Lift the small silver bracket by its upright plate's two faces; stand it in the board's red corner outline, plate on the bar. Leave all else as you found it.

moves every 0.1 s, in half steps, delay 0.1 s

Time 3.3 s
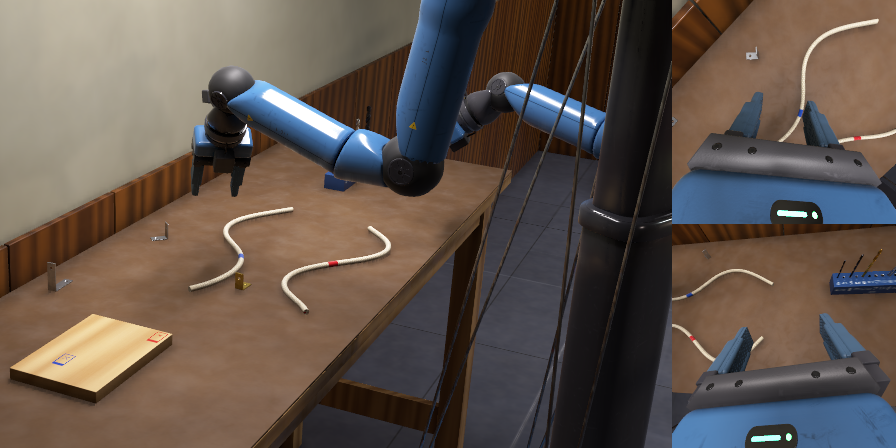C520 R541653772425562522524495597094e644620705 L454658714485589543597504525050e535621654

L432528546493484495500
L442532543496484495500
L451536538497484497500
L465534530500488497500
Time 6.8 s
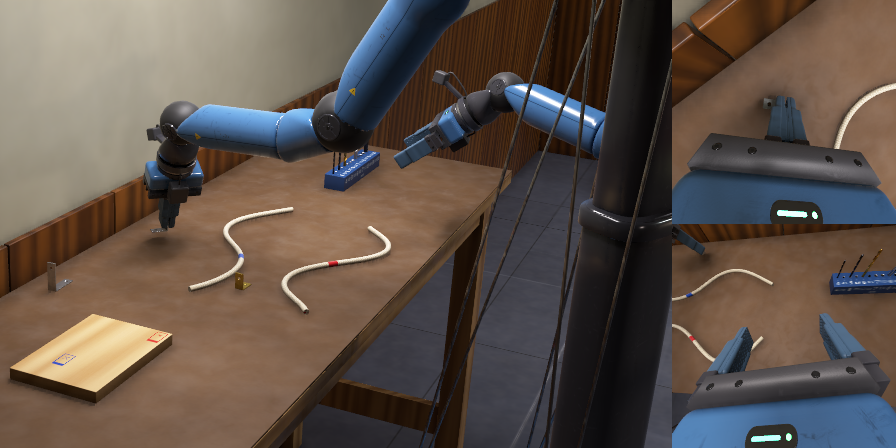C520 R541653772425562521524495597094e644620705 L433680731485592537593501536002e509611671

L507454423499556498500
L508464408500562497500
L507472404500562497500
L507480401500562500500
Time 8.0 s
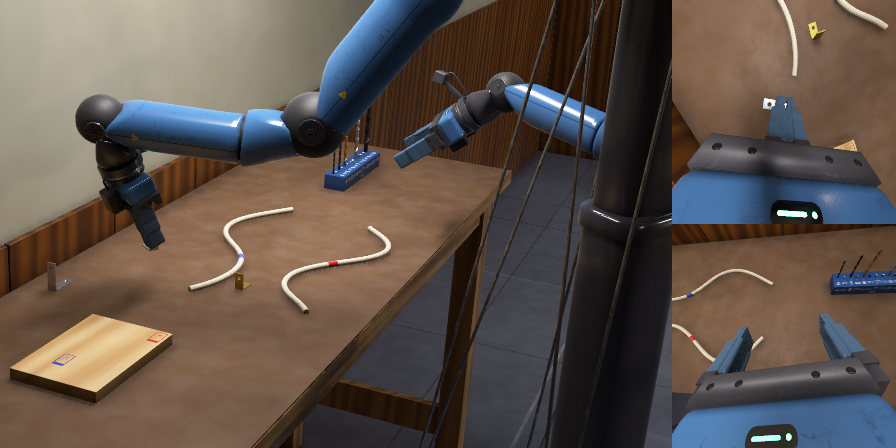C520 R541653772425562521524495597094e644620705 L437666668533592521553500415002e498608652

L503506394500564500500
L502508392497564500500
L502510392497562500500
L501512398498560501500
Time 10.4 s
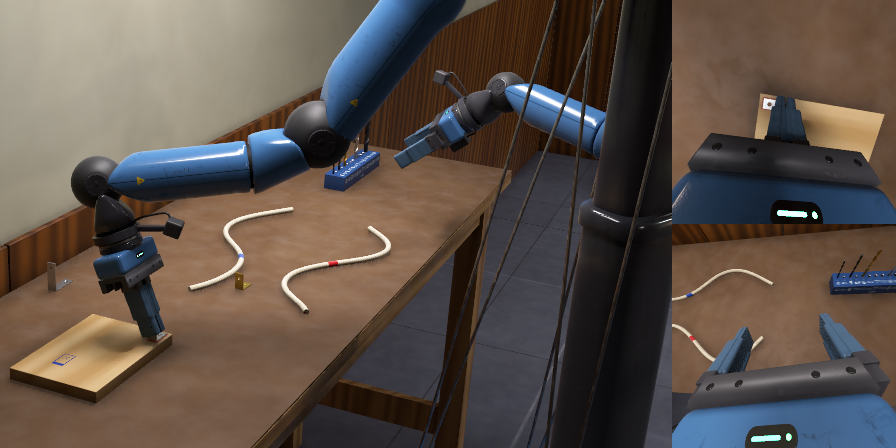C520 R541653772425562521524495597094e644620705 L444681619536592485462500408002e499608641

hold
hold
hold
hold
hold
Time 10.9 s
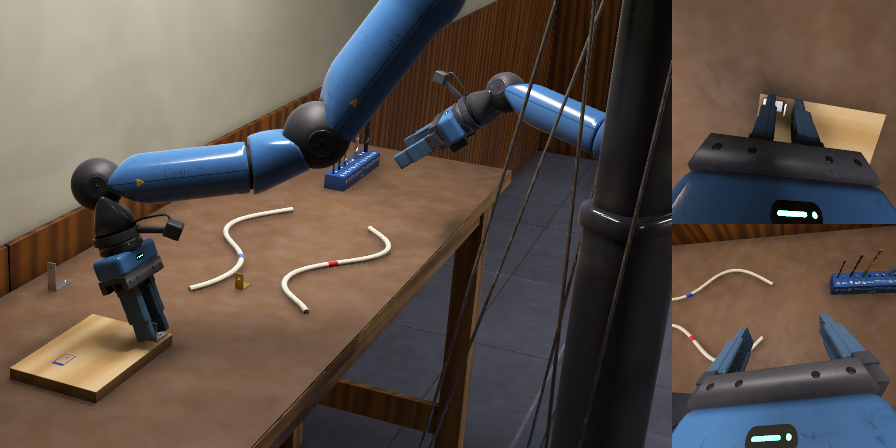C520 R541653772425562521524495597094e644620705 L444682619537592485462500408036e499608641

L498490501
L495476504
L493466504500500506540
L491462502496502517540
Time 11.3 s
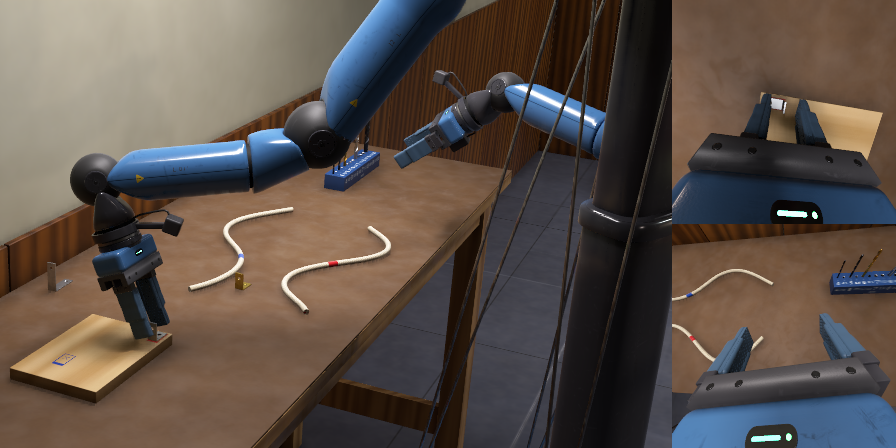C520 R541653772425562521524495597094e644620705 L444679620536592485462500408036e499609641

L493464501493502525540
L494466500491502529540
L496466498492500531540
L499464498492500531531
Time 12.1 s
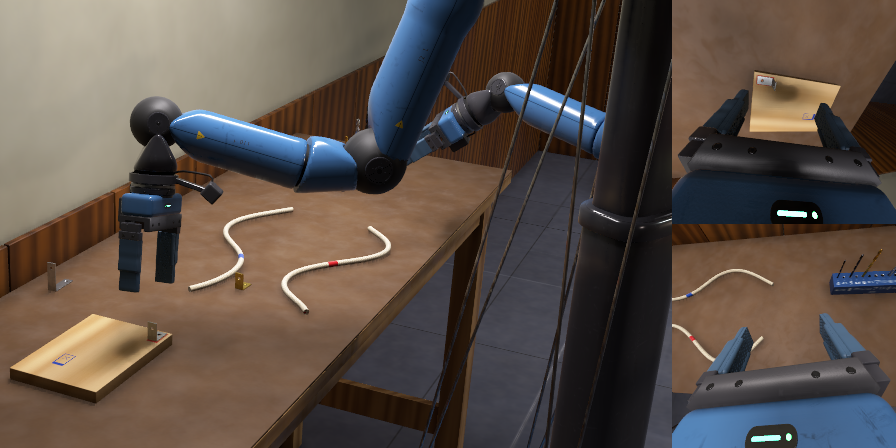C520 R541653772425562521524495597094e644620705 L442661620496596474466474410094e522619646

L513462497497498508500
L506484498500498503500
hold
hold
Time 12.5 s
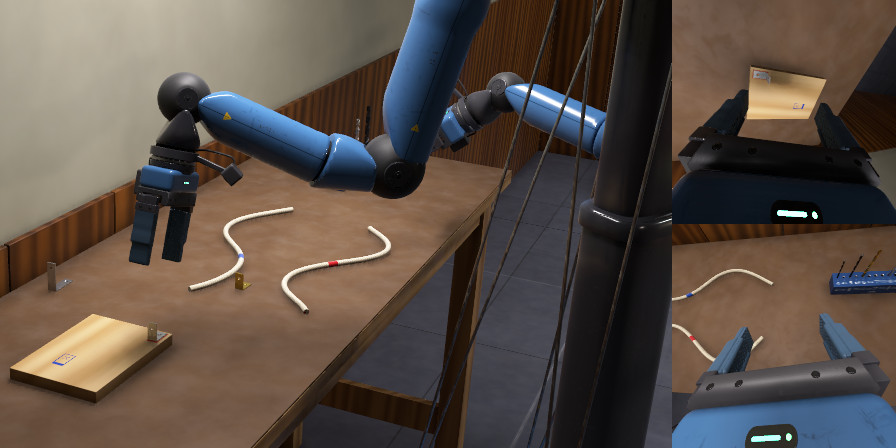C520 R541653772425562521524495597094e644620705 L445653619487595472470470410094e527620646

hold
hold
hold
hold
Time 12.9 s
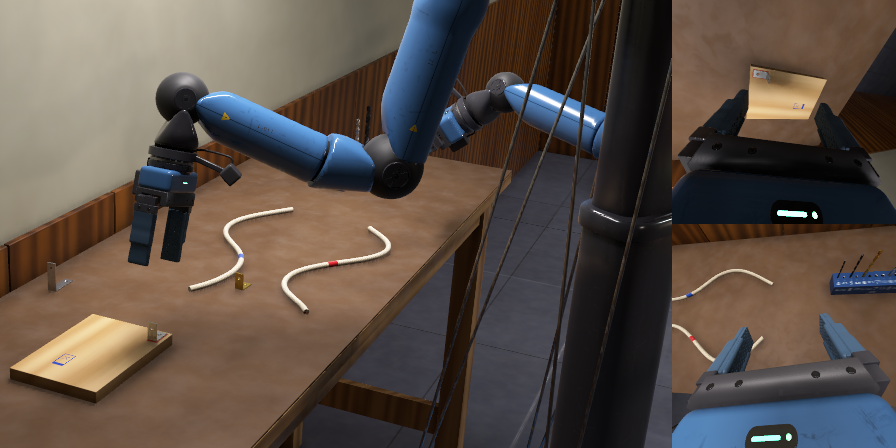C520 R541653772425562521524495597094e644620705 L444653619488595472470470410094e527620646

hold
hold
hold
hold
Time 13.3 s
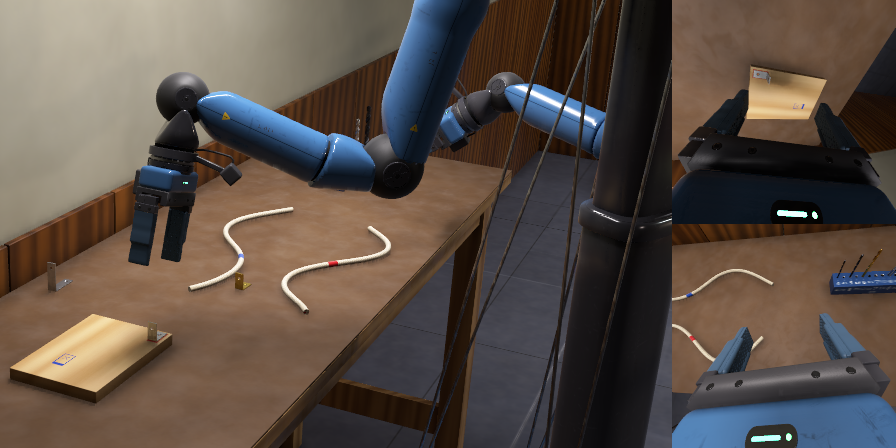C520 R541653772425562521524495597094e644620705 L444653619488595472470470410094e527620646

hold
hold
hold
hold
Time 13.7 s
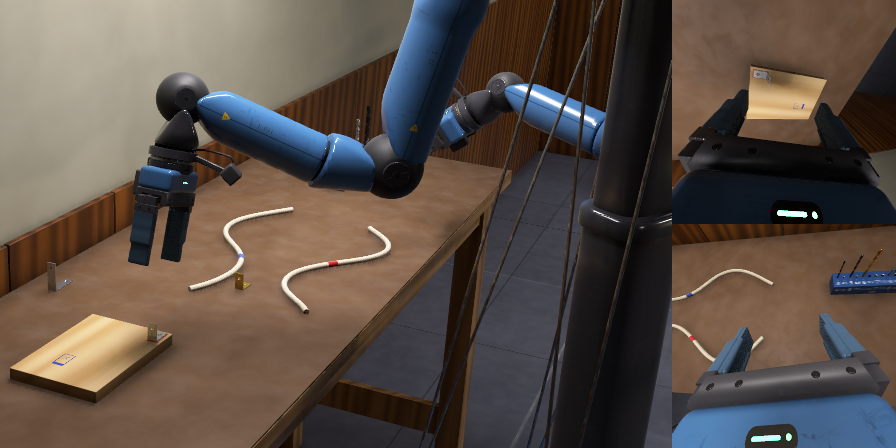C520 R541653772425562521524495597094e644620705 L444653619488595472470470410094e527620646

done
